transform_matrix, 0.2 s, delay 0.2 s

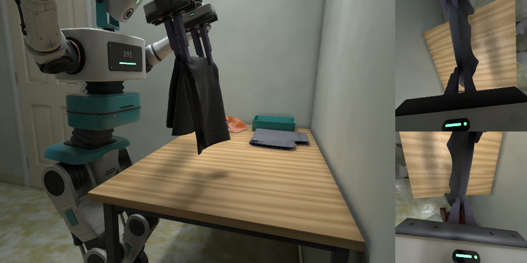R 454 -175 1152, 30 -1 -95, 95 -4 30, 10. L 461 -6 1151, 30 -1 -95, -95 4 -30, 13. Base. Camera 752 -834 1120, -35 91 -22, 93 36 2
right matrix: 0.039 0.952 0.303 0.454 0.999 -0.037 -0.012 -0.175 0.000 0.303 -0.953 1.152; gripper: 0.010
left matrix: -0.039 -0.953 0.302 0.461 -0.999 0.037 -0.013 -0.006 0.001 -0.302 -0.953 1.151; gripper: 0.013
base: 0.000 0.000 0.000

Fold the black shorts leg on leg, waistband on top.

right matrix: 0.039 0.951 0.307 0.451 0.999 -0.037 -0.012 -0.175 0.000 0.307 -0.952 1.154; gripper: 0.005
left matrix: -0.039 -0.951 0.306 0.458 -0.999 0.037 -0.012 -0.006 0.000 -0.306 -0.952 1.153; gripper: 0.007
base: -0.077 0.001 -0.025
